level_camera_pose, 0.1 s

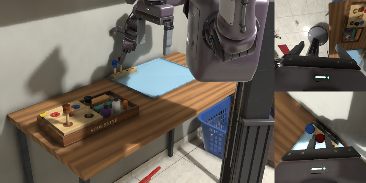R -77 642 1652, -34 94 0, 1 0 100, 29. L 51 315 941, 0 100 0, -56 0 83, 110. Base. Camera 734, 0 44 90, 100 -1 0
R481661663466594500501500600029 L513579485500600500444500583110 B500500500

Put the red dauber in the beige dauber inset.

R481652663466594500501500600024
